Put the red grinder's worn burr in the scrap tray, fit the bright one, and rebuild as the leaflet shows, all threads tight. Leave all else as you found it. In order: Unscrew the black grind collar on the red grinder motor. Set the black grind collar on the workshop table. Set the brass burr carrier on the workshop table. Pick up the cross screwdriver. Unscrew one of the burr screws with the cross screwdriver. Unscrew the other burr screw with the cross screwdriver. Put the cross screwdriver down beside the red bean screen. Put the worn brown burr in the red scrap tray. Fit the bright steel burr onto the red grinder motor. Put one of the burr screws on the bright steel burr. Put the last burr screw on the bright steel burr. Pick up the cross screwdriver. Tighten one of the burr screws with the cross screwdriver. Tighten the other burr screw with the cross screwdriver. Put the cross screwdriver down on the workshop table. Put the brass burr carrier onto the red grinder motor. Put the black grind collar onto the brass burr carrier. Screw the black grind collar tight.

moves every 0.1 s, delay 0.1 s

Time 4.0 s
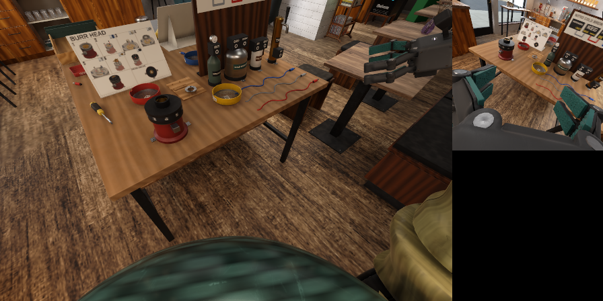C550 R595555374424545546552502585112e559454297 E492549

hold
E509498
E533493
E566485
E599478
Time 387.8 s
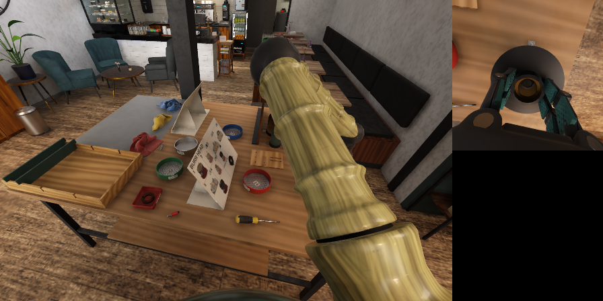C541 R623660401501600501590500457054e529532368 E484540

R499502498499511501500
hold
hold
R498502498500499500514
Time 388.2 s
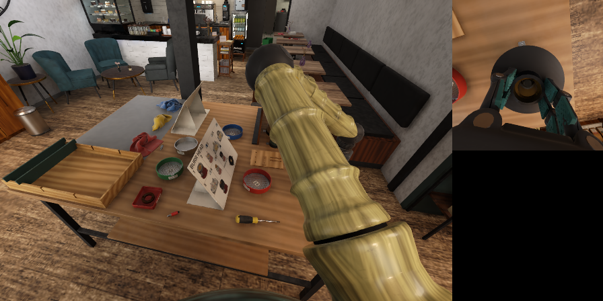C541 R623660401500600500574500433054e528534369 E484540

R498502498500499500512
hold
R500500499499500501500
R500499499499497501500
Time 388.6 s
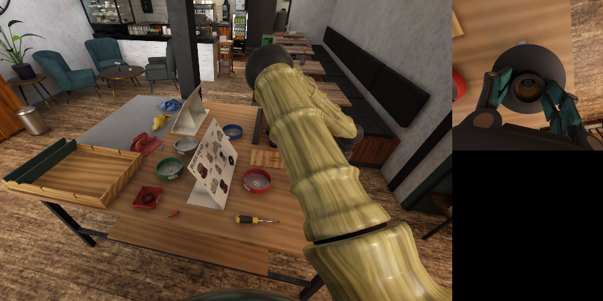C541 R623661400501600501574500433069e528534369 E484540

R500499500500479500500e503496499
R500499500500459500500
R500499499500449500500e513484497
R500499499500446500500
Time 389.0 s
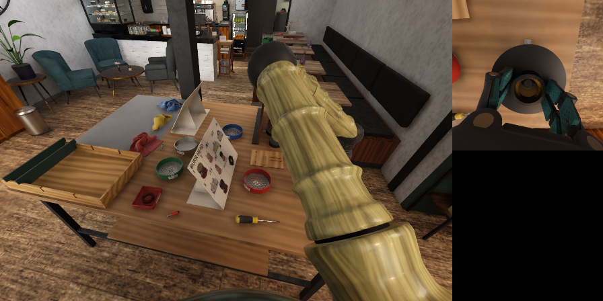C541 R623660400500600500591500459066e530532368 E484540

R499499500500446500500e517481495
R499499500500447500500
R500499500500446500500e520481494
R500499500500446500500
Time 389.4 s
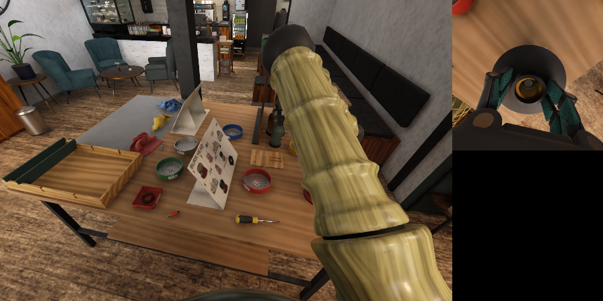C541 R623661400500600500596500529066e538524366 E484540

R500500500500446500500e525480493
R500499500500447500500
R499499499500447500500e529479490
R499499499500447500500
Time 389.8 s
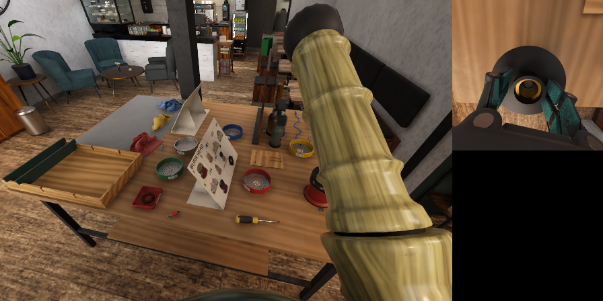C541 R623661400500600500545500589066e549515363 E484540

R499499500500446500500e533481488
R500498500500446500500
R500499500500447500500e535484487
R500499500500447500500
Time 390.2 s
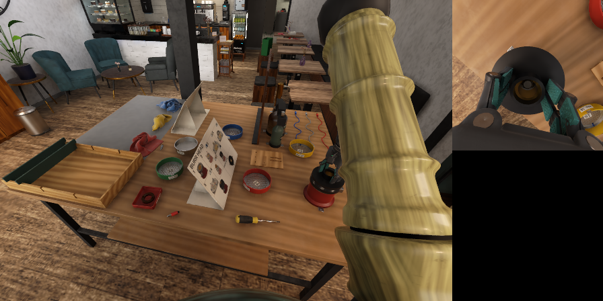C541 R623661400500600500456500590066e563506358 E484540

R499499500500447500500e535488486
R499499500500447500500e533490486
R499499499500447500500
R500499499500447500500
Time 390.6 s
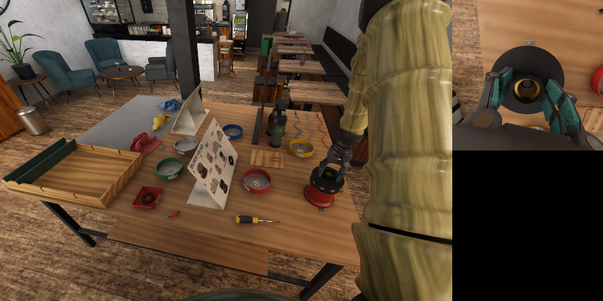C541 R623661400500600500405500531066e578501352 E484540

R500499500500447500500e531496487
R500499500500447500500
R499499500500447500500
R499499500500447500500
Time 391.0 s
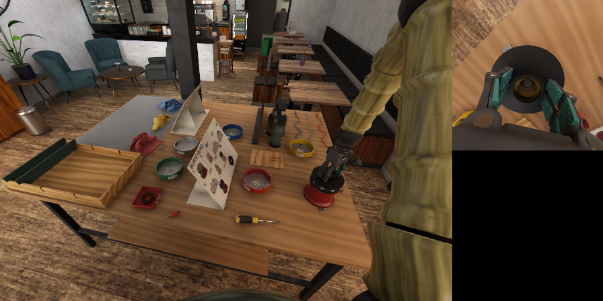C541 R623661400500600500412500452066e592499346 E484540

R500499499500447500500
R500499499500447500500e530502486
R500500499500447500500
R499500500500447500500
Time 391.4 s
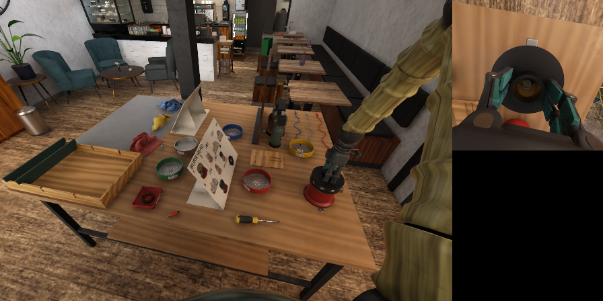C541 R623661400500600500465500406066e606499340 E484540

R499499500501447500500
R500499500501447500500
R499499499500447500500e531510484
R500499499500449499500
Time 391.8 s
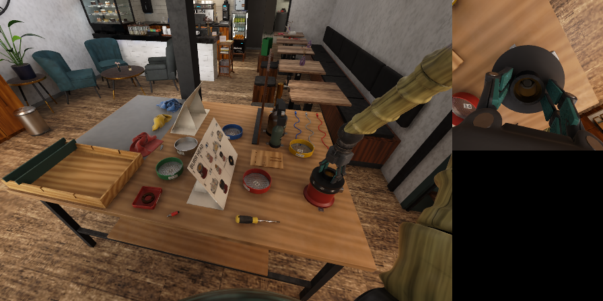C541 R623661400500600500544500410066e621503333 E484540

R499499500500467499500
R499500500500488500500
hold
hold
